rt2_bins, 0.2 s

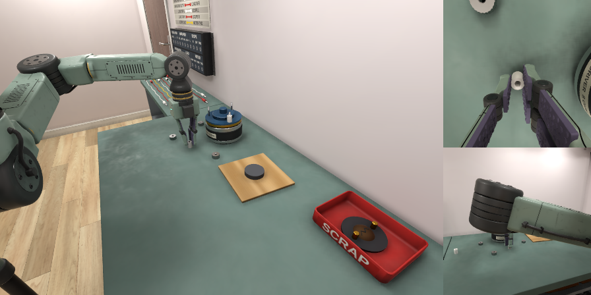R 678 81 33, 0 0 -100, 95 -30 0, 14. Base. Camera 319 -465 403, 58 61 -54, 71 -70 -4

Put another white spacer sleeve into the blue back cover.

0 128 128 150 128 128 128 235 128 128 128
